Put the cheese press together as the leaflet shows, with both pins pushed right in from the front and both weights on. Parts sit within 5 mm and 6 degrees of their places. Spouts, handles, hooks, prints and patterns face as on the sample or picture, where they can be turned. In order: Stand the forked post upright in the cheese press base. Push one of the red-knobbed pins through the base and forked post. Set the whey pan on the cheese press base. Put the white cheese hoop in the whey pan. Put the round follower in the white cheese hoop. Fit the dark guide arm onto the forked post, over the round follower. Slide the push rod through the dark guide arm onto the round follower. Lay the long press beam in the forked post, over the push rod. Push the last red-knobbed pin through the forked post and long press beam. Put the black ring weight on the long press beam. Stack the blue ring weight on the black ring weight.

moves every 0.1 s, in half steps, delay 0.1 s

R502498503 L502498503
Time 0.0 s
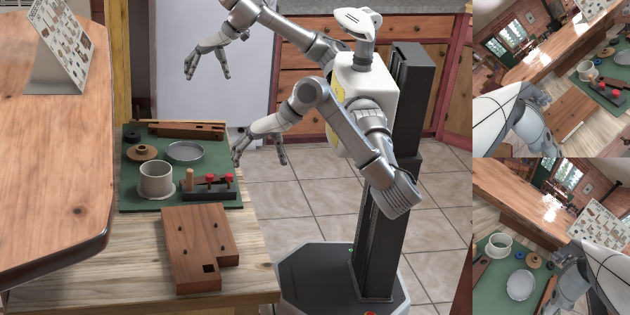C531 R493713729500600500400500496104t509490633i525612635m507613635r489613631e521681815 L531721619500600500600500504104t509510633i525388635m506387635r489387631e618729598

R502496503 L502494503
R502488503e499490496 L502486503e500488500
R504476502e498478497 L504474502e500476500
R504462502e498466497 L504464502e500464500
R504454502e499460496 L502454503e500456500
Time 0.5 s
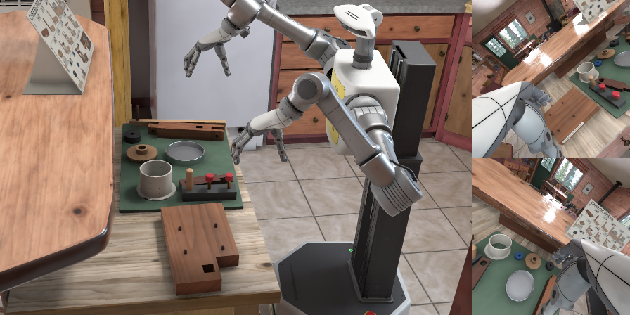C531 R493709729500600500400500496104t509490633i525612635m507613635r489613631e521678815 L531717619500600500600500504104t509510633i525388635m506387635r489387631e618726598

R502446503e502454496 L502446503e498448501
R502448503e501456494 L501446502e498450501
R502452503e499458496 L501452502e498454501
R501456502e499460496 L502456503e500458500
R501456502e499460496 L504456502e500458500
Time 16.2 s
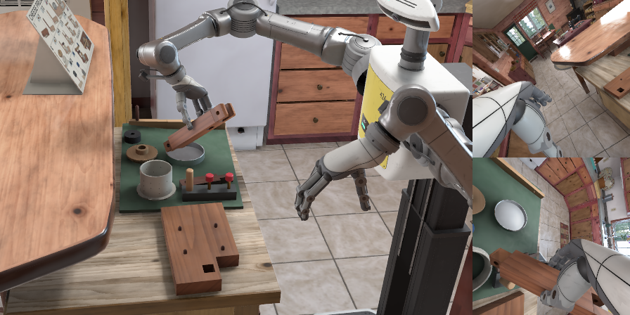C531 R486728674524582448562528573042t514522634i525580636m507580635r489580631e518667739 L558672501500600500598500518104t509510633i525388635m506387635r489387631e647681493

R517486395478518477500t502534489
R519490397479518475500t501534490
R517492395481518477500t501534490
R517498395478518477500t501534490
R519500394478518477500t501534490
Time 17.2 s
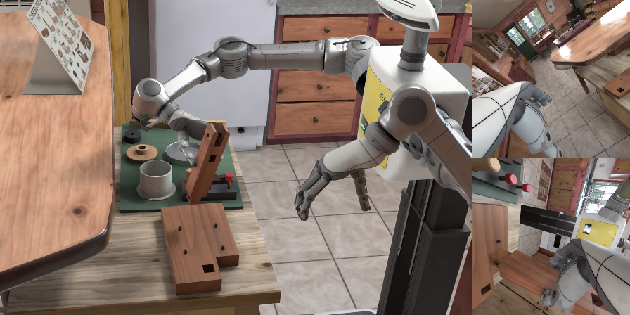C531 R495725613530544415591514539042t514522634i525580636m507580635r489580632e511694708 L558672501500600500598500518104t509510633i525388635m506387635r489387631e647681493

R519526397481520477500t501534490
R518532403483516480500t501534490
R518536410485514483500t501534490
R515542429490510490500t501534490
R510542453494506495500t501534490
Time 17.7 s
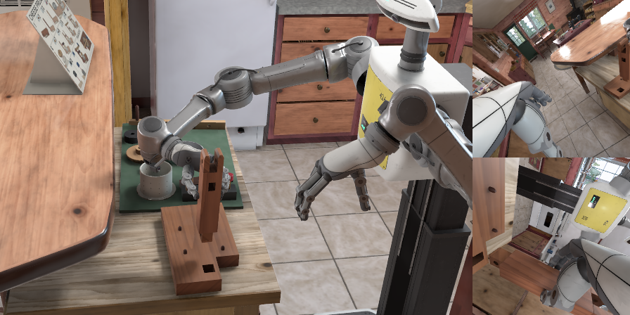C531 R498732589525527407597502526042t514522634i525580636m507580635r489580632e514707694 L558672501500600500598500518104t509510633i525388635m506387635r489387631e647681493

R508536477t501534490
R506526491t500534490r500494498
R503512500t500534490
Rt500534490
Rt500534490
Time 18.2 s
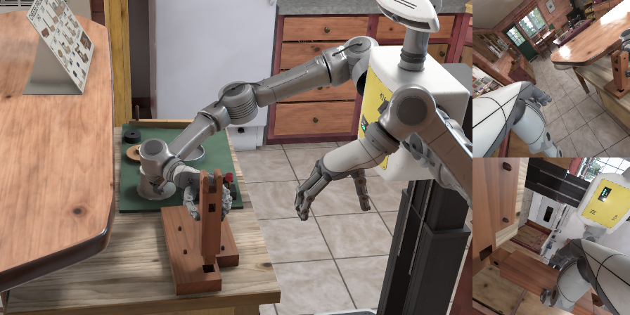C531 R499740582523524406597500524042t514522634i525579636m507580635r489580631e517713686 L558672501500600500598500518104t509510633i525388635m506387635r489387631e647681493

Rt500534490r500495499
Rt500534490
Rt500534490
R504496505t500534490
R505496506t500534490
Rt500534490
Rt500534490
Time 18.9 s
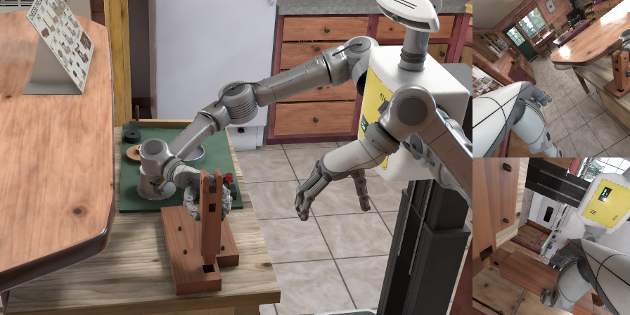C531 R499740582523524406597500524042t514522634i525580636m507580635r489580631e517713687 L558672501500600500598500518104t509510633i525388635m506387635r489387631e647681493

Rt500534490
Rt500534490
R504498502t500534490m500494499
R503502500t500534490
R503506498t499534490
R503506498t499534489
R503506498501500502500t499534489
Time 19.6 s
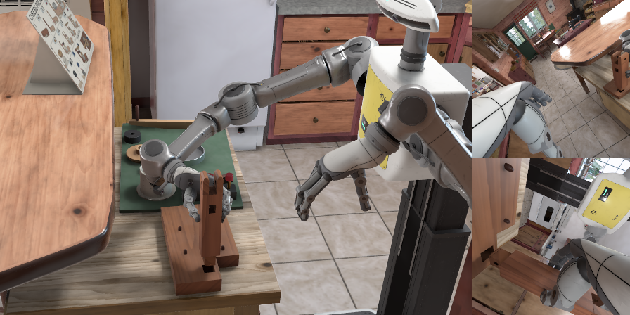C531 R499741581523524406597500524042t514522634i525580636m507580635r489580631e517714686 L558672501500600500598500518104t509510633i525388635m506387635r489387631e647681493

R503506498t499533489
R503506498t499533490
R503508500t499533490
R504508502t499533490
R504508502t499533490
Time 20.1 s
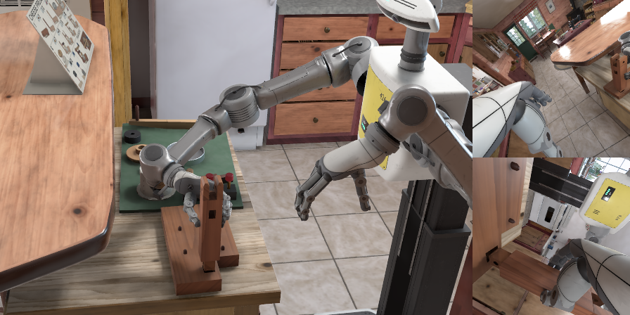C531 R500745580523525406597500524042t514522634i525580636m507580635r489580631e518715683 L558672501500600500598500518104t509510633i525388635m506387635r489387631e647681493

R502508503t499533490
R502508503t499533490
R502508503t499533490
R504512502503500500500t499533490
R501514502t499533490
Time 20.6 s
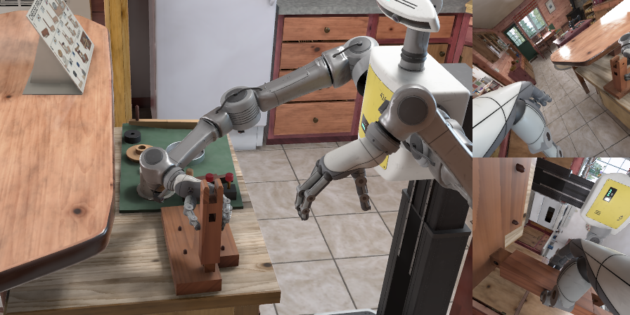C531 R500747580523525406597500524042t514522634i525580636m507580635r489580631e519716682 L558672502500600500598500518104t509510633i525388635m506387635r489387631e647681493

R501514502t499533490
R504514502t499533490
R504514502t498533490
R502514503t498533490
R502514503t498533490
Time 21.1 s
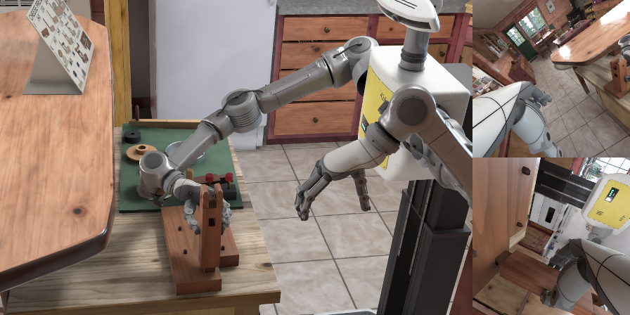C531 R500750580523526406597500524042t514522634i524580636m507580635r488580631e520717680 L558672501500600500598500518104t509510633i525388635m506387635r489387631e647681493

R504512502t498533490
R504512502t498533490
R504514502t498533490
R502514503t498533490
R502514503t498533490
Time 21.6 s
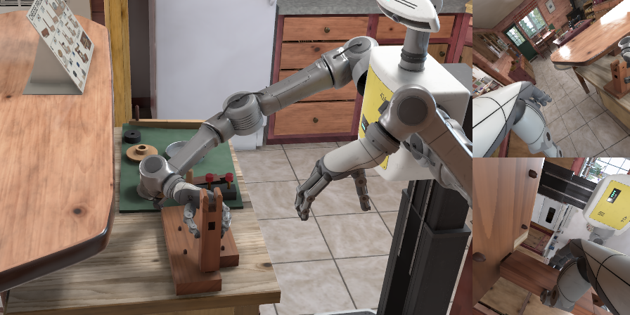C531 R500753580523526406597500524042t514522634i524580636m507580635r488580631e521719679 L558672501500600500598500518104t509510633i525388635m506387635r489387631e647681493

R502514503t498533490
R504512502t498533490i499478494
R504512502t498533490
R504514502t498533490
R502516503t497533490
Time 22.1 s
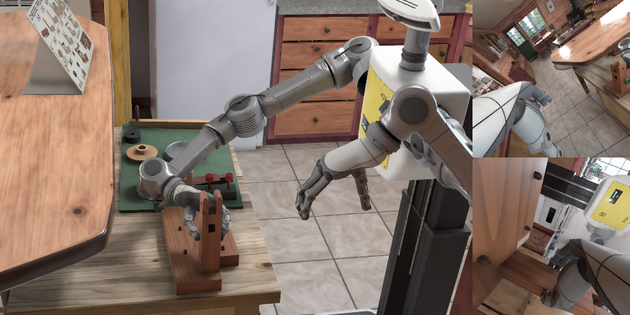C531 R500754580523525406597500524042t514521634i525579635m507580635r488580631e522719677 L558672502500600500598500518104t509510633i525388635m506387635r489387631e647681493

R502518503t503534490i499479495m500492498
Rt503534490r500496499
Rt503534490
Rt503534490
Rt503534490
R504508502t501518496i499489498m500496499r500498500
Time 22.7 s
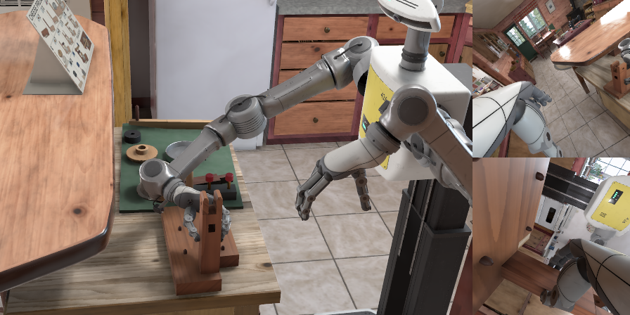C531 R500755580523525406597500524042t514521634i525579636m507580635r488580631e522720677 L558672501500600500598500518104t509510633i525388635m506387635r489387631e647681493

R504502502500500500500t500501500i500499500m500499500r501500500
R502498503t500499500i500501500m500501500r500501500
Rr500501500
R502496509t500500499i500501500m500501500r500501500
R500494517t500499500m500501500r500501500
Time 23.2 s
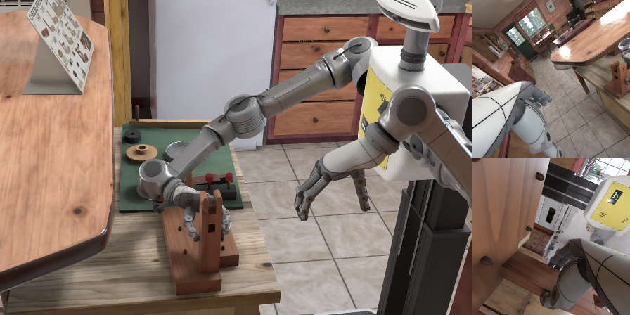C531 R499755580523525406597500524046t513519634i524582636m507582635r488582631e522720678 L558672501500600500598500518104t509510633i525388635m506387635r489387631e647681493

R496490532t499496500i500504500m500505500r500505500
R494486549498500501500t499492500i500509500m500508500r500508500
R492486550t499494500i500507500
R496488538501500502500t500497500i500503500m500503500r500503500
R501492522m500499500
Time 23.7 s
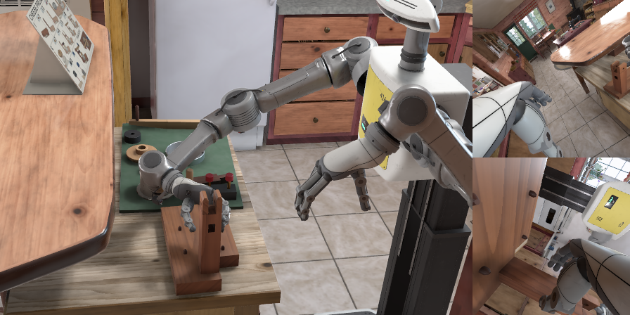C531 R497753589523525406597501523061t512512634i524589636m507589635r488589631e519719690 L558672502500600500598500518104t509510633i525388635m506387635r489387631e647681493

R504496509t500501500
hold
hold
hold
Ri500501500m500499500
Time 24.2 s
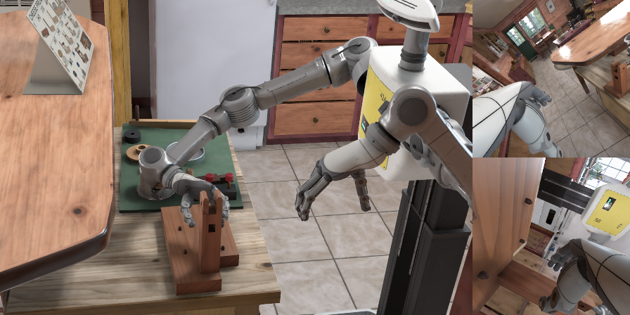C531 R497752591523526406597501524059t512513634i524589636m507588635r488589631e518718691 L558672501500600500598500518104t509510633i525388635m506387635r489387631e647681493

Rt499495501i498507501m499489497r500493499
Rt498486501i496515501m499468478r499472487
Rt497481500i494517500m499462458r500459466
Rt497482498i493516497m500473452r501463451
Ri496509497r502482455
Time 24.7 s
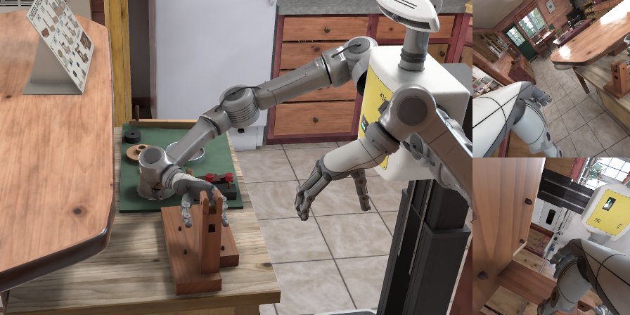C531 R497752591523526406597501524064t510501635i521603637m506557614r487561617e518718691 L558672501500600500598500518104t509510633i525388635m506387635r489387631e647681493

Rm501498490
Rm501499495
Rr500500497
R503496508502498503500t501507501i499499500 L500502507t500497501i500503501m500503500r500504500
R503494518505498506500t501510501i499496500m500500499r500500499 L494510512t501493501i500507501m500507500r500507500
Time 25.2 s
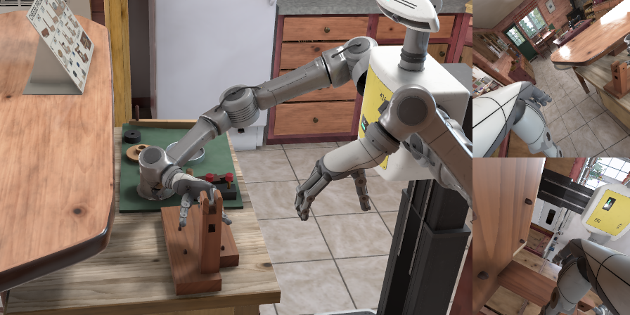C531 R497752591523526406597501524071t509490633i517608636m507547581r489543572e518718691 L558672501500600500598500518104t509510633i525388635m506387635r489387631e647681493

R503492528507496510500t502512501i500493500 L482524523506500501500t502490500i500510500m500510500r500510500
R503490535512494516500t502511500i500495499 L470540537511500502500t502489500i500510500m500511500r500510500
R502488540518492521500t502511500 L459556545518500504500t501491499i500509499m500511500r500511500
R505486544522490526500t502511500i500496499 L452568550528498507500t501491500i500509500m500511500r500511500
R508488544524488529500t502511500i500493499 L449574552534498510500t501495500i500504500m500505500r500505500
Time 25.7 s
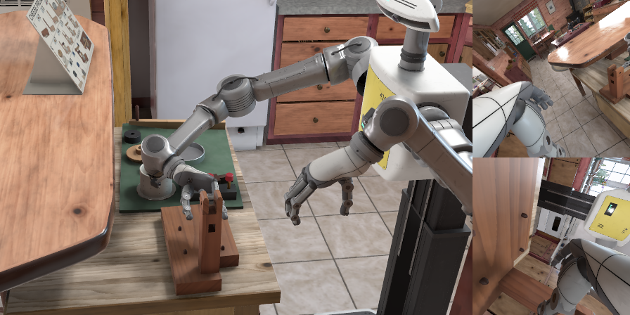C531 R498751598523537410595510528050t511506634i516598636m507547580r489543572e515712698 L551681508499600507598499518080t511497634i525401636m506401635r489400631e647683493

R509488543526486528500t502511500i500490499 L447576553536498508500t501495500i500504500m500505500r500505500
R509488543525488527500t502510500i500489500e485432516 L446576555536500508500t500497500m500501500
R509488543525488527500t501508500i500489500 L446576555536498508500t500488500i500508500m500504500
R510488545526488528500t500501500i500489500 L445578557536498508500t500499500i500502500m500501500
R512490543524488529500t500499500i500495500 L447578559534498510500m500501500
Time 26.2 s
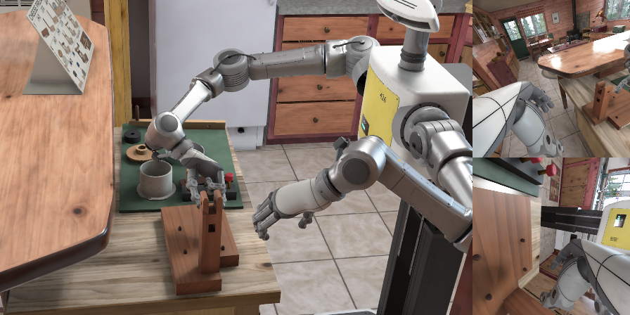C531 R499750609518561423587526541028t514521634i516585635m507547580r489543572e511695707 L536701523493592538598499519064t512488634i525409635m506408635r489409631e644693493

R514490542524488529500t500499500i500496500 L448576558535498511500
R514490542526488528500t500502500 L448576558537498510500
R514490542526486528500t501503500 L447578559536498508500
R512492541525488527500t500506499i500494499m500500499r500500499 L446578562534498510500
R514494542525488527500t500500501i500499500m500501500r500500499 L446578562534498510500
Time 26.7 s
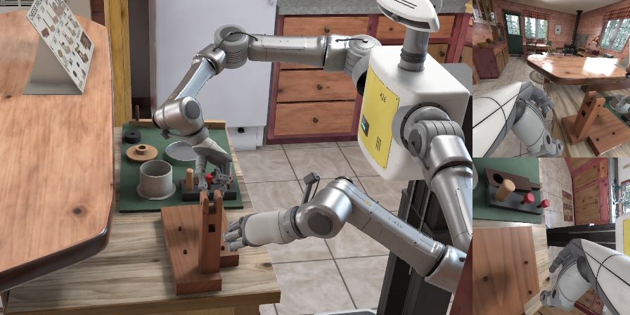C531 R501748620507580440573537557024t514522634i516578635m507547580r489543572e510678710 L522721538487575565598500520064t512489634i525409635m506409635r489409631e637713496

R514494542526488528500t500502500i500498500 L447578563536498508500
R514494542526488528500t500499501i500502501m500500501r500500501 L451576566535498507500
R515494541526488528500r500500501 L455572568533498508500
R515496541525488527500 L460562564528498507500
R515496541525488527500 L468550558518498504500
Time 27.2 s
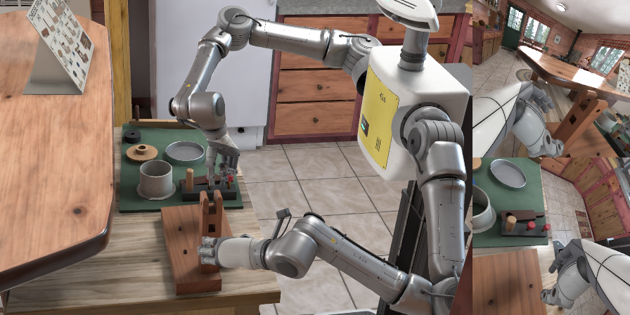C531 R504748632490590459556540573021t514524634i517577636m507547580r489543571e511664709 L508740555483551585598500520064t512489634i525409635m506409635r489409631e628738508

R516498543526490528500 L479534545510498503500
R516498543524490529500 L489518533
R518498541524488529500 L497508520
R516498543526488528500
R516502543526490528500
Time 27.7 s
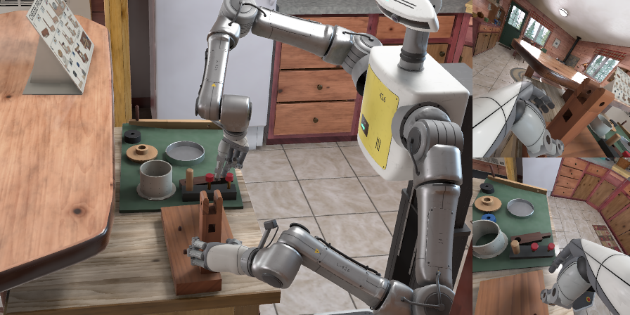C531 R506748643469592476538535586022t514524635i517577636m507547580r489543572e514652704 L503749566481542589598500521064t512489634i525409635m506409635r489409631e624748516

R515504541526490528500
R515504541526490528500
R518504541526490528500e509486441 L502498503
R518506541526490528500e510492436
R516508543526488528500 L502498503
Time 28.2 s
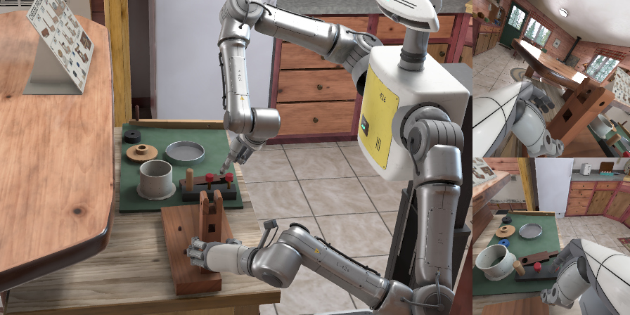C531 R509749654447584492521522595022t514524635i517577636m507547580r489543572e516647692 L503749566481542589598500521064t512489634i525409635m506409635r489409631e624748516

R516512543523490528500
R516514543523490528500
R517520540521492525500
R516526538518492521500
R512528531513496515500
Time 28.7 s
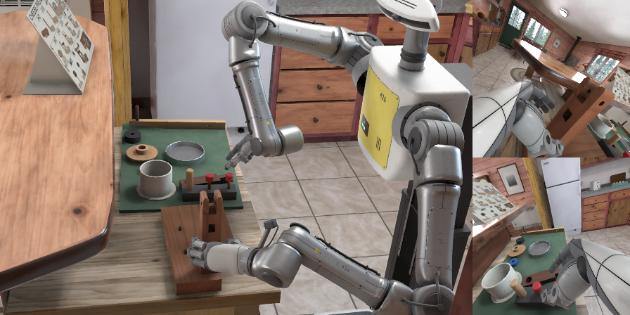C531 R512751665428569501507506600022t514524635i517577636m507547580r489543572e518651676 L503749566481542589598500521064t512489634i525409635m506409635r489409631e623749516

R507524520508498507500
R504518509
R504508505
hold
hold
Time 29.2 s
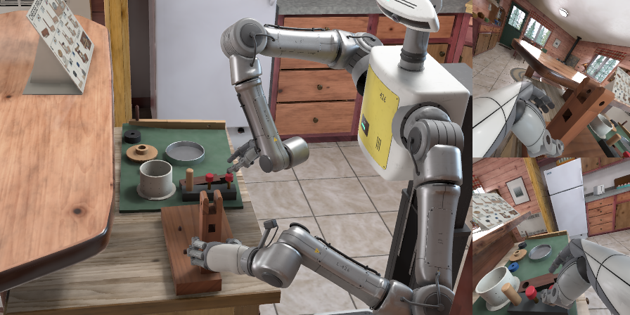C531 R513757669423564504504500600022t514524635i517577636m507547580r489543572e518658670 L503749566481542589598500521064t512489634i525409635m506409635r489409631e623749516

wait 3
R500500503 L502496503
L504496505
R501500502
hold
hold
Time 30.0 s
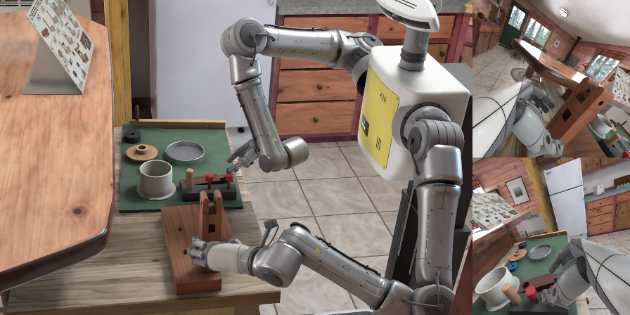C531 R513757669423564504505500600022t514524635i517577636m507547580r489543572e518658670 L503749566481542589598500521064t512489634i525409635m506409635r489409631e624749516

R502510503 L498502511
R505522504 L495506524500498500500
R505536504 L491514539
R502542503 L492518546
R502536503 L494516542
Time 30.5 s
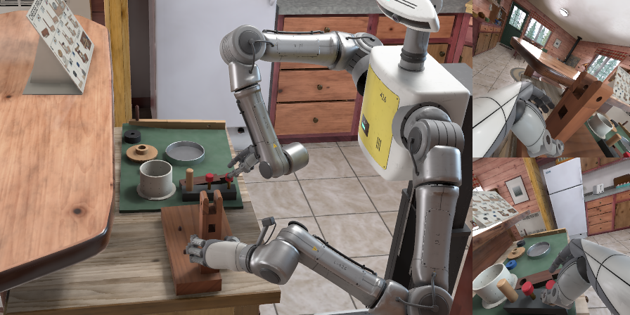C531 R513762669423564504505500600022t514524635i517577636m507547580r489543572e517663669 L501751571480542589598500522064t512489634i525409635m506409635r489409631e622751519

R502524503 L496510528
R504512502 L501504514
hold
hold
R501498502
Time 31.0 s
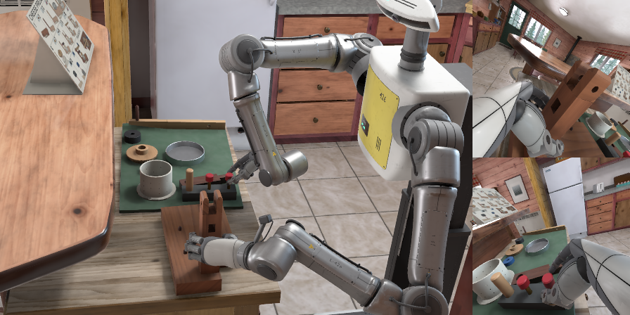C531 R514767669423564504505500600022t514524635i517577636m507547580r489543572e517669668 L500753576480542589598500522064t512489634i525409635m506409635r489409631e621755522

Rt501503500i500497500 Lt500498500i500502500m500502500r500502500
Rt501506500i500494500 Lt501495500i500505500m500505500r500505500
Rt501506500i500493500 Lt501491500i500508500m500509500r500508500
Rt501506500i500494500 Lt502489500i500510500m500510500r500510500
Rt501505500i500494500 Lt502489500i500511500m500511500r500511500
Rt501505500i500495500 Lt502490500i500510500m500505500r500510500
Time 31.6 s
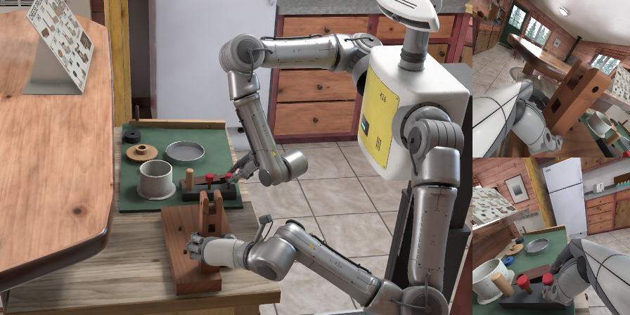C531 R513767669423564504505500600010t515532635i517570636m507547580r489543572e517668668 L500753576480542588598500522045t514480634i525419636m506419636r489419631e621755522

Rt500505498i500493498r500500499 Lt500491499i500505499m500503499r500502500
Rt501513496i502486495m500500497r500500497 Lt502477494i499510497m500505497r500504499
Rt502517494i503482493 Lt503465489i498516495m500508496r500505498
Rt501516495i502485495m500500496r500500497 Lt503467490m500509497
Rt502520494i503483494m500500497r500500497 Lt503466490i498519496m500512498r500505499
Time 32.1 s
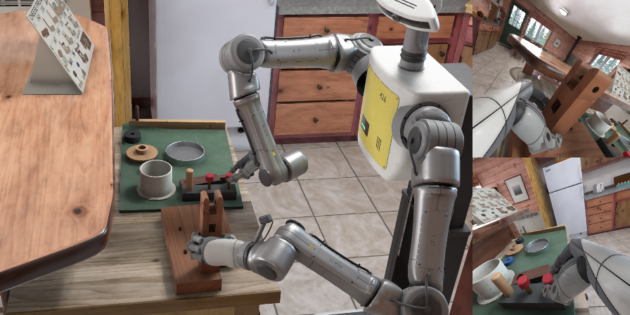C531 R513767669423564504505500600008t516532634i517567635m507547577r489543569e517668668 L500753576480542588598500522042t514478634i525420635m507420635r489420631e621755522

Rt502522493i503481493m500500497r500500497 Lt503466490
Rt502522493i504480493m500500497r500500497 Lt503466489m500512497
R502496503t502525491i504477491m500500497r500501497 Lt503466489
R502486503t503532487i505471487m500500497r500501497 L502500503t503466489i499519495
R501472502500502500500t503532487i504469486m500500497r500501497 L502504503t503466490
